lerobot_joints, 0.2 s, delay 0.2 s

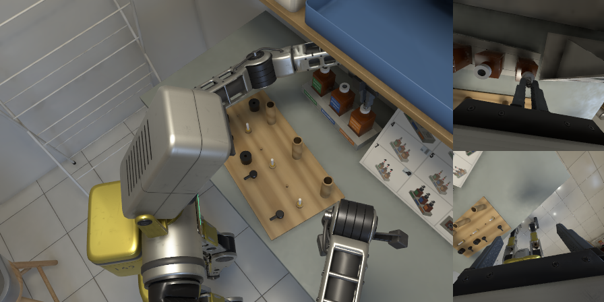R joints 128 38 -99 104 -58 97 -114, 379 -138 1209, 0 0 -100, 0 -100 0, 110. L joints 78 34 -59 47 73 -96 33, 599 327 1019, 6 -14 -99, 41 -90 16, 12. Torso joints 470. Base. Camera 242 -325 2049, -6 48 -88, 98 -12 -13
{"right_j1.pos": 128.0, "right_j2.pos": 38.2, "right_j3.pos": -99.5, "right_j4.pos": 104.3, "right_j5.pos": -57.8, "right_j6.pos": 96.7, "right_j7.pos": -114.4, "right_grip.pos": 100, "left_j1.pos": 77.9, "left_j2.pos": 34.5, "left_j3.pos": -58.6, "left_j4.pos": 47.1, "left_j5.pos": 73.4, "left_j6.pos": -95.9, "left_j7.pos": 33.5, "left_grip.pos": 11, "t1.pos": 470.3, "forward.pos": 0.0, "left.pos": 0.0, "turn_left.pos": 0.0}

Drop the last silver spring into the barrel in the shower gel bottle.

{"right_j1.pos": 128.0, "right_j2.pos": 38.1, "right_j3.pos": -99.5, "right_j4.pos": 104.3, "right_j5.pos": -57.8, "right_j6.pos": 96.7, "right_j7.pos": -114.4, "right_grip.pos": 100, "left_j1.pos": 78.9, "left_j2.pos": 32.2, "left_j3.pos": -61.2, "left_j4.pos": 45.7, "left_j5.pos": 70.2, "left_j6.pos": -96.9, "left_j7.pos": 34.5, "left_grip.pos": 0, "t1.pos": 470.2, "forward.pos": 0.0, "left.pos": 0.0, "turn_left.pos": 0.0}
